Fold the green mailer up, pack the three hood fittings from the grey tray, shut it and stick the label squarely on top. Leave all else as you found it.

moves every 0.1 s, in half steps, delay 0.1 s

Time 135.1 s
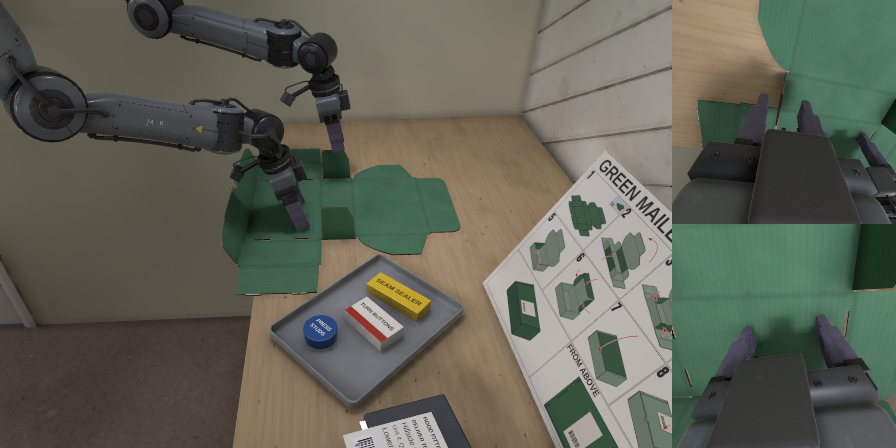C536 R478655470529596505516500401080e393567419 L499638510518598495502495400038e403561532

L499550504496500499492
L497542501
L497524501
hold
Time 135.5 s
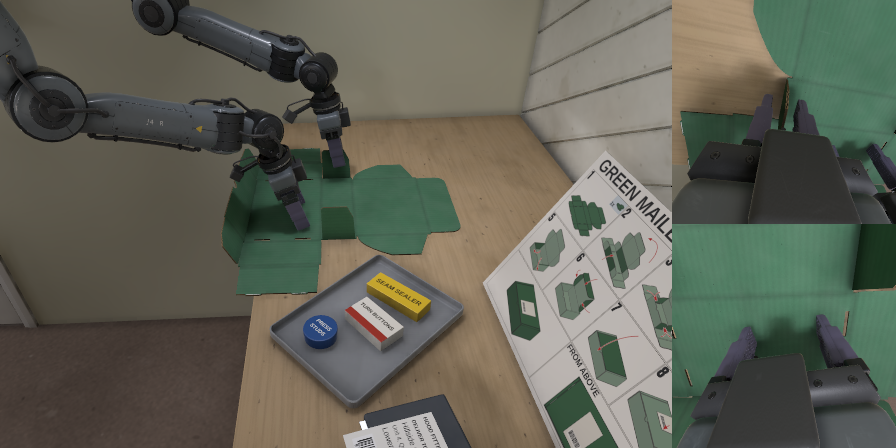C536 R478655470529596505516500401080e393567419 L499646511518598494502493400030e406560532

hold
L495502502499500502476
hold
L497500501
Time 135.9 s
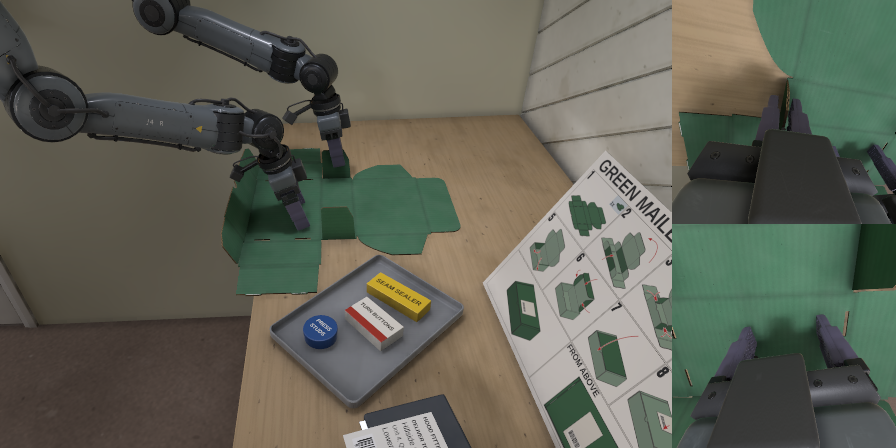C536 R478655470529596505516500401080e393567419 L499646511518598493502493400007e406560532

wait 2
L497500501500500500497
hold
L490496503501502498500
L478490500503502497500
L464484498506502496500
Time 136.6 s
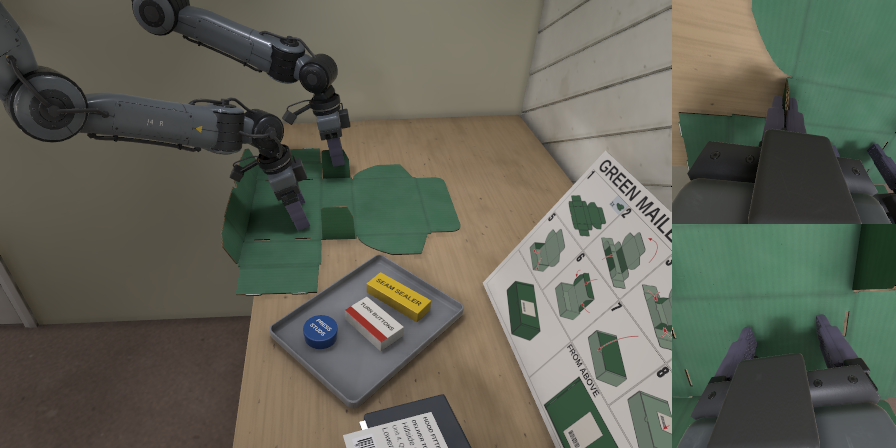C536 R478655470529596505517500401080e393567419 L498646511519598493501493400007e403562532

L456484497508502497504
L449490497508500497500
L446494495508500497500e448518527
L444500495504502495500
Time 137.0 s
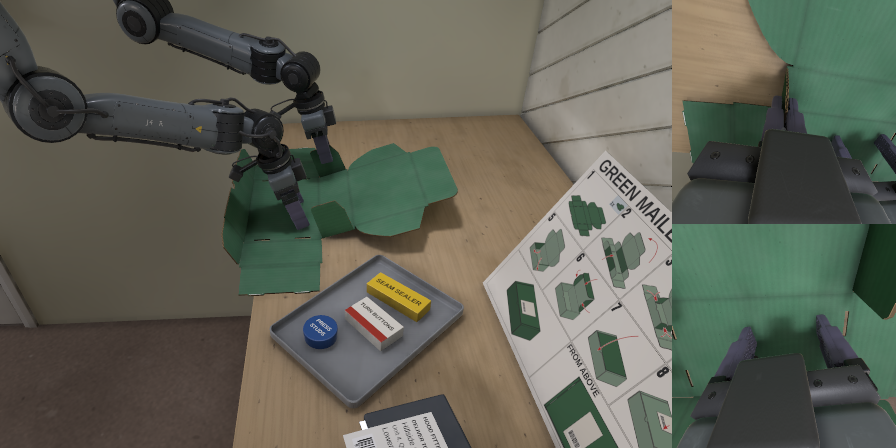C536 R477655470528596506518500402080e393567419 L489643511524597499502499400008e391567537

L444508495502502494500
L446520495502502494500
L448530494501502492500
L457536495500494494500
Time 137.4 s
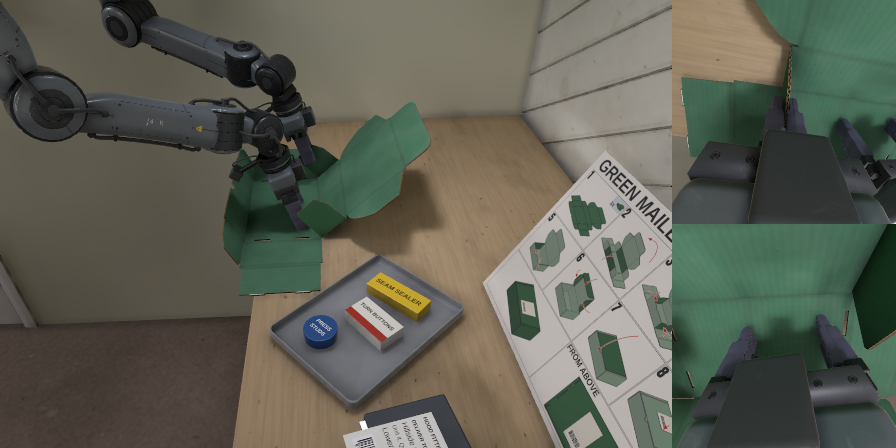C536 R477655470528596505518500402080e393567419 L480644510531595501502500400007e380569543

L462542493501488496500
L473540491501484498500
L480536492498482499500
L489526496498488499500
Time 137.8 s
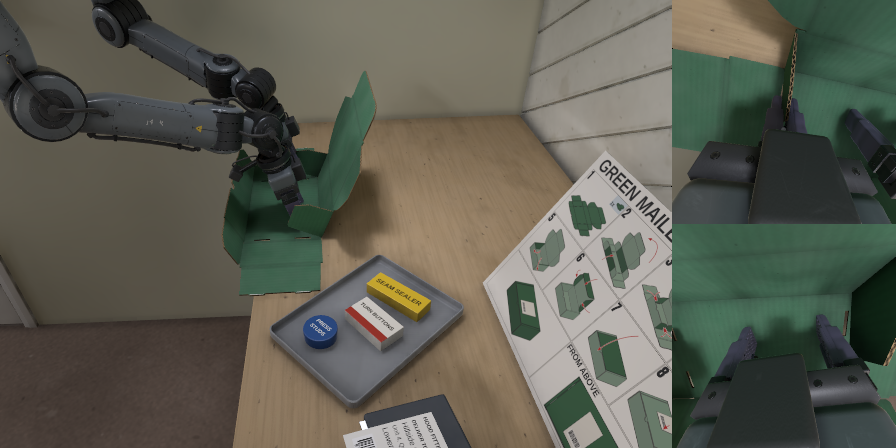C536 R477655470528596505518500402080e393567419 L473650508535594505512500401008e377569543

hold
hold
hold
L502518501
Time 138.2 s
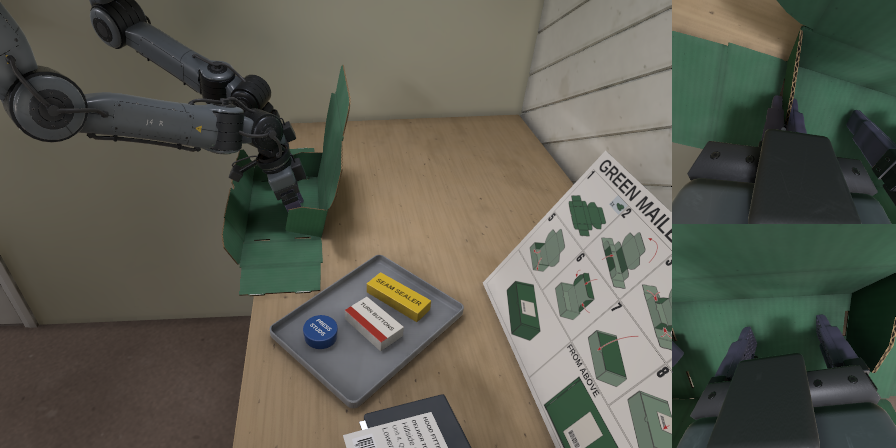C536 R477655470528596505518500402080e393567419 L472651508535593506515500401007e377569543

L502526501
L503528499
R493516495 L503526499499500502490
R491492494500502500500 L504522500
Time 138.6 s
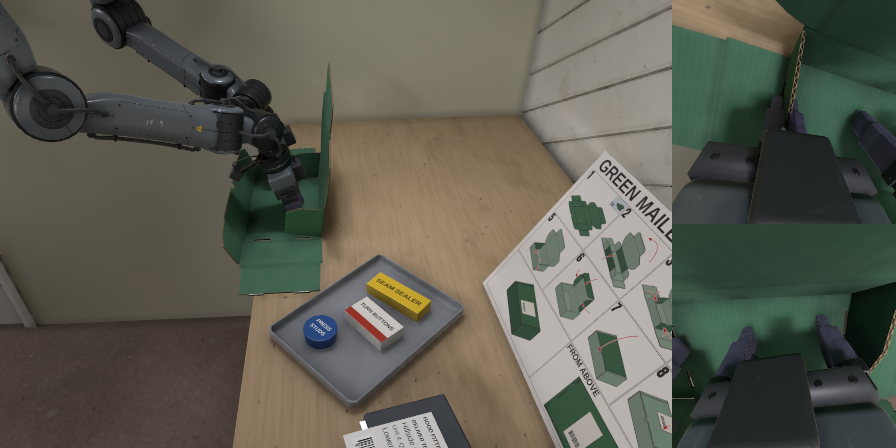C536 R477655470528596505517500401080e393567419 L472654508535593506515501401008e378569542

R490458494502502501485 L504526501497500501500
R491422496502502501500
R482410497500502500460 L500526500
R467420497
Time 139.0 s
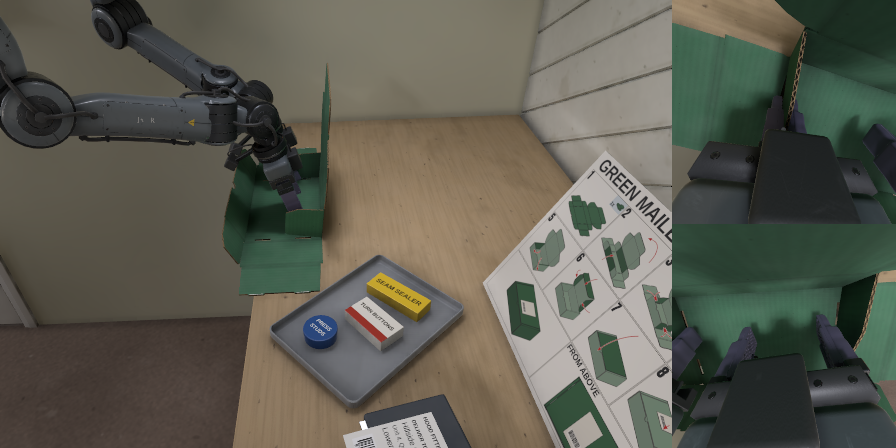C536 R475643470528596505515501401076e387569414 L472654508534594506516500401007e378569541

R457438489500500500460
R459464453499506502466
R461486415499514504468
R457496398499516504500
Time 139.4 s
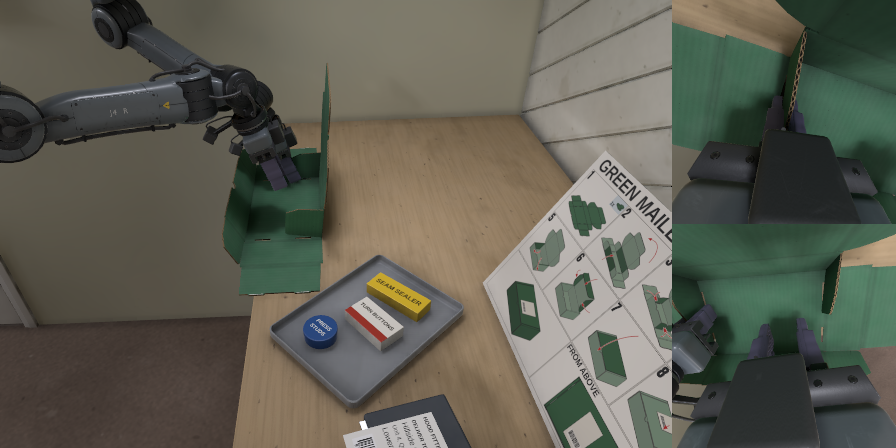C536 R466632463528596504512501401018e377570406 L472654508534594506516500401007e378569541

R448498404499514502489
R436500414500510500500
R427502425501506498500e419482439 L500526500
R415506438499504493500e427470419
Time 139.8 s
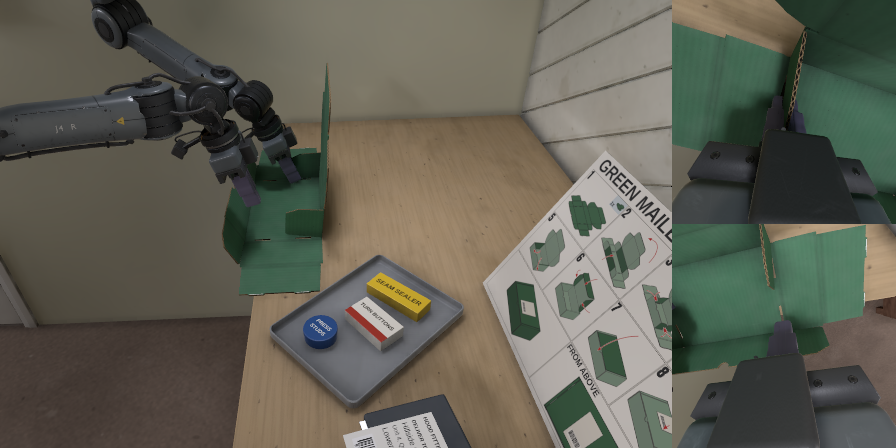C536 R453631444527596502503501400000e359568394 L472654508534594506516500401007e378569541

R414516450499502487500e442460403
R432536470500500483500e473462412
R458554481500500478500
R484570491499500480500
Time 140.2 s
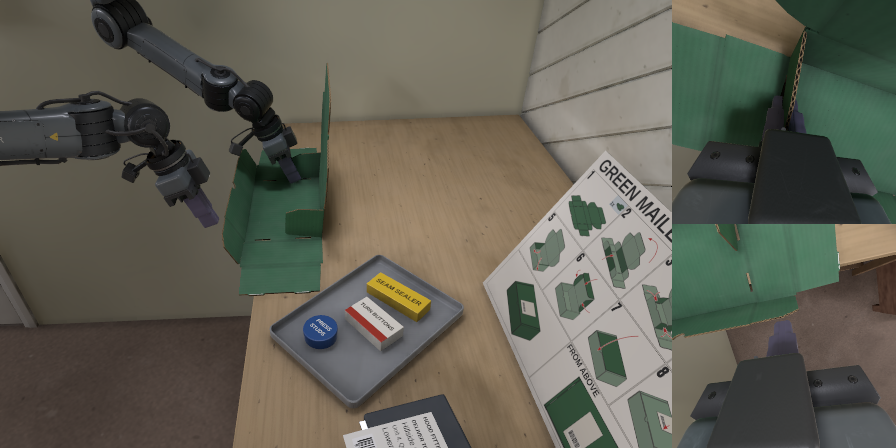C536 R437637435538593501502501400000e351560376 L472654508534594506516500401007e378569541

R500574500501500487500
R510562506501500492500
R509548504500500494500
R506526502
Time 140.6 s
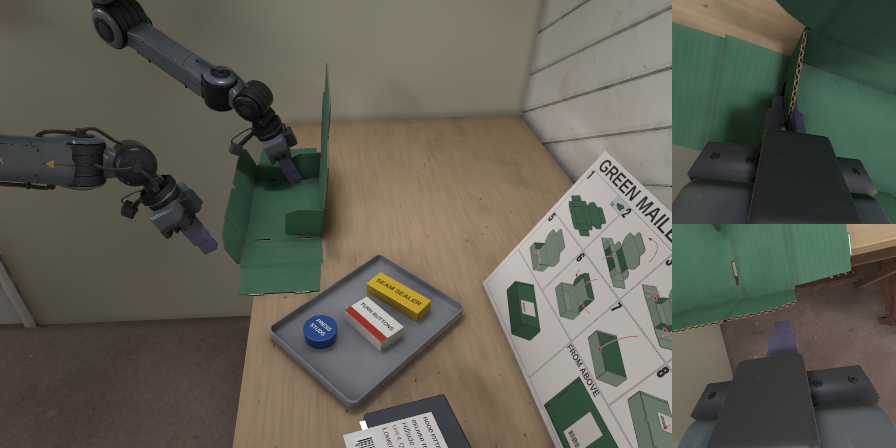C536 R437652435546589501501501400000e353563381 L472654508534594506516500401007e378569541

hold
hold
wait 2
R501500496
R500500494
